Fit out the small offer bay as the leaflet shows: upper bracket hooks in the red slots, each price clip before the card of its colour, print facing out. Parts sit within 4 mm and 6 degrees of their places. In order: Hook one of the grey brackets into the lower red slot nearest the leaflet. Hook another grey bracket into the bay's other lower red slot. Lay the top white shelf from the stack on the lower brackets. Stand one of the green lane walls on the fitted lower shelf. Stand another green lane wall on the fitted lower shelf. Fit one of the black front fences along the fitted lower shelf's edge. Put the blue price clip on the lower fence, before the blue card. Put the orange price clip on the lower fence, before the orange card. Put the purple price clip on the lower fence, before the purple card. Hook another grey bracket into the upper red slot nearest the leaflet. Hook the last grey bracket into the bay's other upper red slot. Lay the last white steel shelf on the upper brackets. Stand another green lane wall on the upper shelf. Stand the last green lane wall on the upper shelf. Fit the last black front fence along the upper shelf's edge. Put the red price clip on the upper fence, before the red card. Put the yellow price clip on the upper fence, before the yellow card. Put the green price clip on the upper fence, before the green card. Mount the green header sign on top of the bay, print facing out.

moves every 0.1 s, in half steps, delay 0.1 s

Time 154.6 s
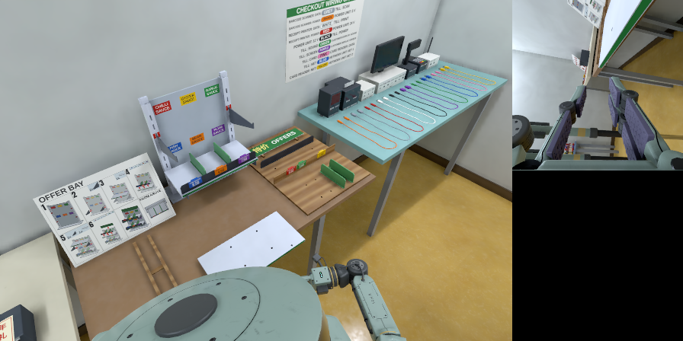C541 R513731375400507497507598517033e566697291

R505528561482570514500e472538421
R493524558484562512500
R474516550490540508500
R464508537496518502500
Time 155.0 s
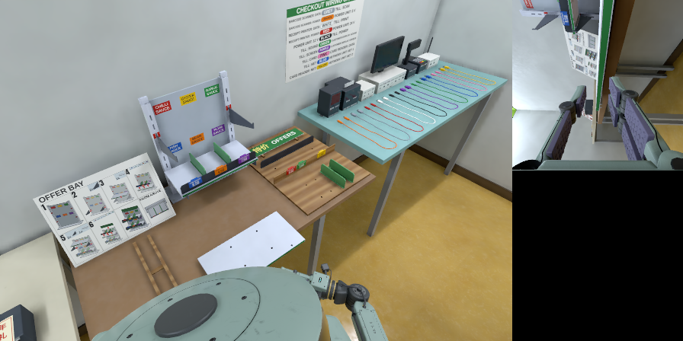C541 R514737387409500542501600502033e561704277

R470504521
R488500508
R497498500500502500500
hold
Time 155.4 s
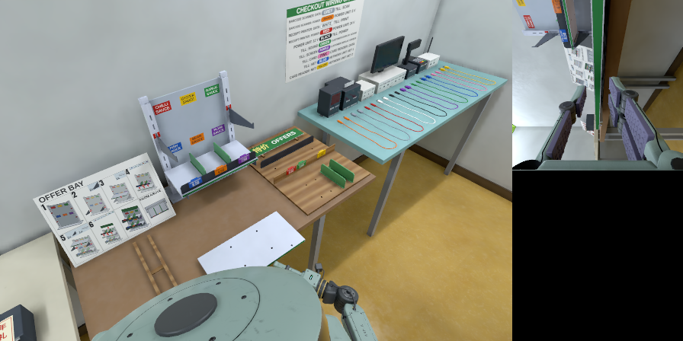C541 R508738392413500549500600500033e560707277

hold
R478500513
R456502525
R439502532500498500500
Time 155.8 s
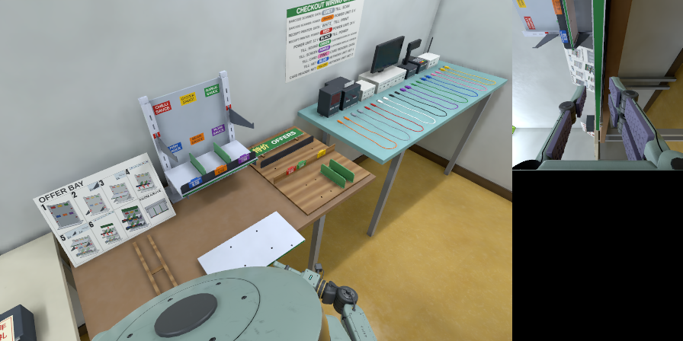C541 R507738392413500550500600500033e560707277

R440502534
R445500531
R453500525
R471500514
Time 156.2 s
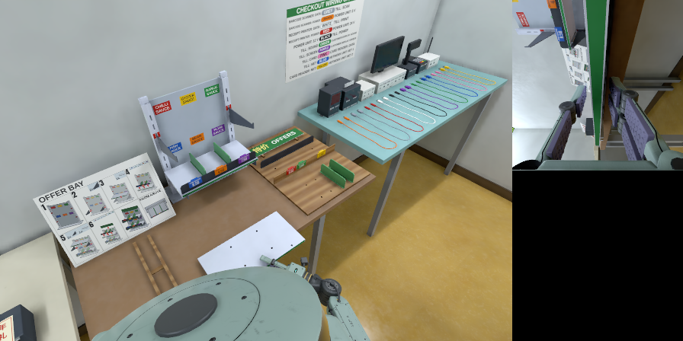C541 R495738399413500549500600500033e560710284

hold
R501500501
R501500501500500500468
hold
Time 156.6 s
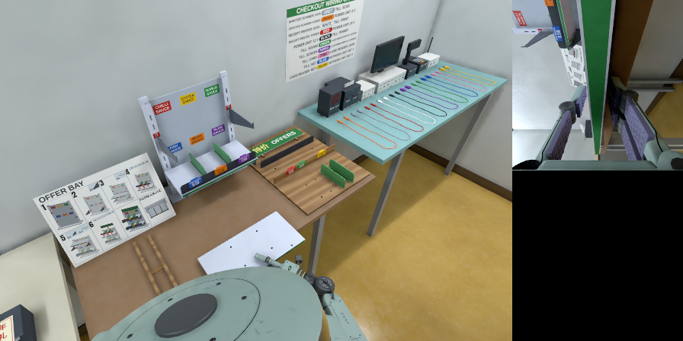C541 R491738401413500549500600500033e560711286

hold
hold
hold
hold
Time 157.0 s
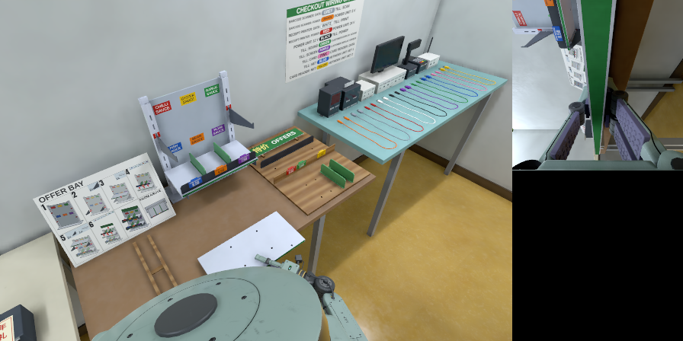C541 R491738401413500549500600500012e560711286

hold
hold
hold
hold
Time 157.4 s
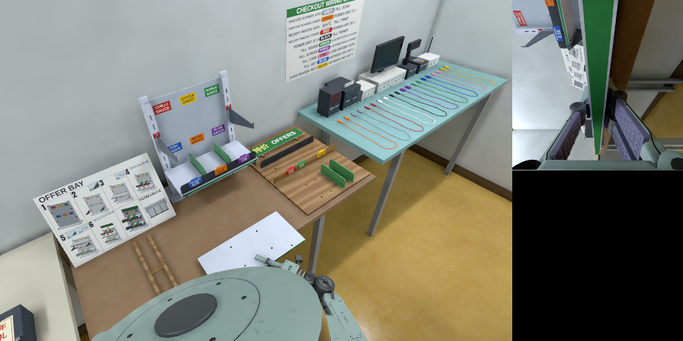C541 R491738401413500549500600500012e560711286

R501478499
R500454500
R499428510
R493416523
R488404540
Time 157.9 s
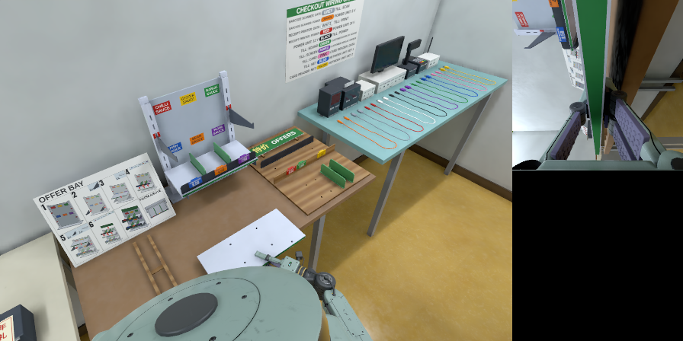C541 R492731402413502549501600498012e563706286

R483398549
R482394553504500501500
R483396555
R483394558
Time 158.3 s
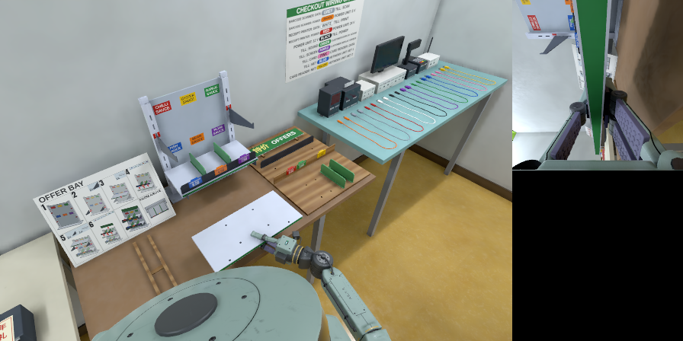C541 R488711411413502549501600498012e567697295

R483398555
R483394555
R483394555
R483396555e496450561
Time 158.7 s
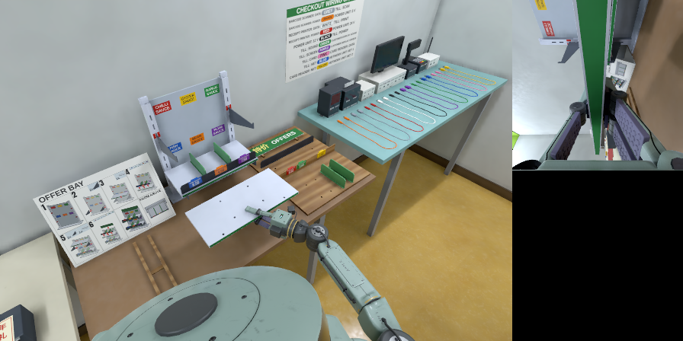C541 R485690423413502549501600499012e569686308

R483394558504502504500e492448563
R485396556
R485394556
R482394556
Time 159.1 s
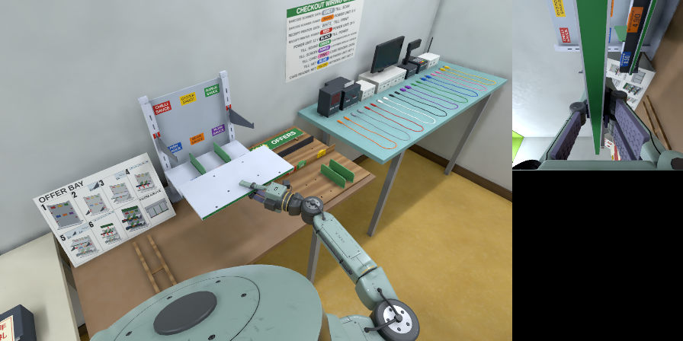C541 R481669434413500549500600499012e567673320

R480400558
R475412564
R468432568
R455456578
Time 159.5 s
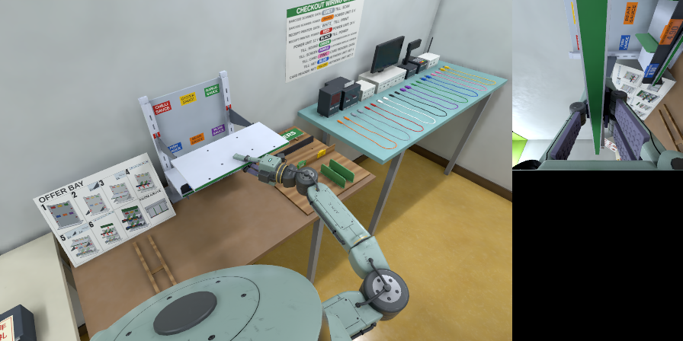C541 R477650446413501549501600499012e562660333

R445480585
R437496594e441500592
R436506596e435506590
R438510590e434510583
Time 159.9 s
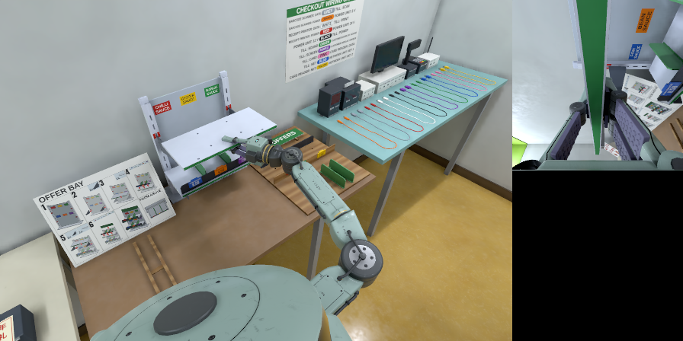C541 R466644463412500548500600500012e552656350

R443510581504502501500e433514577
R453512568e440516564
R459512557e446516551
R466512550e451514542
